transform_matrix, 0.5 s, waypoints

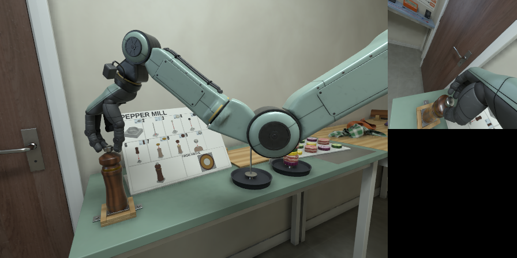R 811 133 202, 0 1 -100, 100 2 0, 35, tips 19 29 149, 31 83 150, 8 83 150, -13 49 80. Base. Camera 404 488 325, 40 -90 -19, -92 -39 -6
matrix: -0.025 1.000 -0.002 0.811 1.000 0.025 0.015 0.133 0.015 -0.002 -1.000 0.202; gripper: 0.035; thumb: 0.019 0.029 0.149; index: 0.031 0.083 0.150; middle: 0.008 0.083 0.150; ring: -0.013 0.049 0.080
base: 0.000 0.000 0.000

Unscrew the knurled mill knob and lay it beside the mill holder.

matrix: 0.720 0.694 0.000 0.810 0.694 -0.720 0.004 0.134 0.003 -0.003 -1.000 0.203; thumb: 0.020 0.029 0.149
